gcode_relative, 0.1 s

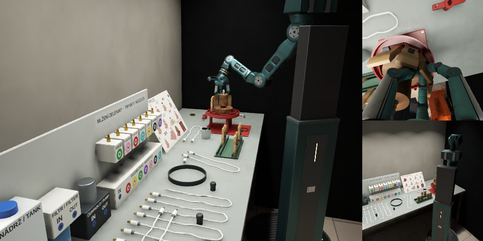R 453 288 205, 6 -6 -100, 30 -95 8, 10, tips 0 -10 150, 17 10 152, -8 5 149. Base. Camera -1422 967 637, 94 -20 -29, -21 -98 -1

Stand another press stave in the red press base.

G91 G1 X0.0 Y0.0 Z0.0 A0.0 B0.0 C0.0 S26.2
M100 (thumb) 0.0 -1.8 0.4
M100 (middle) -2.1 0.9 0.7
